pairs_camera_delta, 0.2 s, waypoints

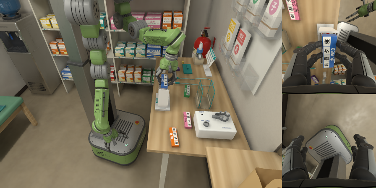R -164 328 1140, 26 61 75, -79 58 -19, 126, tips 18 -74 147, 18 74 147, -18 74 147, -18 -74 147. L 132 -71 940, -11 74 66, -99 -14 0, 31, tips 18 24 146, 18 -23 146, -18 -24 146, -18 23 146. Base. Camera 1508, -3 -75 -66

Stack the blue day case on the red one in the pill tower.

R: position x=+0 y=+0 z=+0 rotation rx=-0.1 ry=+0.5 rz=-0.1 thumb thumb_x=+0 thumb_y=+0 thumb_z=+0 index index_x=+0 index_y=+0 index_z=+0 middle middle_x=+0 middle_y=+0 middle_z=+0 ring ring_x=+0 ring_y=+0 ring_z=+0 | L: position x=+1 y=+15 z=+13 rotation rx=+0.0 ry=+0.0 rz=+0.1 grip=-15 thumb thumb_x=+0 thumb_y=-13 thumb_z=-4 index index_x=+0 index_y=+19 index_z=-7 middle middle_x=+0 middle_y=+19 middle_z=-7 ring ring_x=+0 ring_y=-21 ring_z=-7
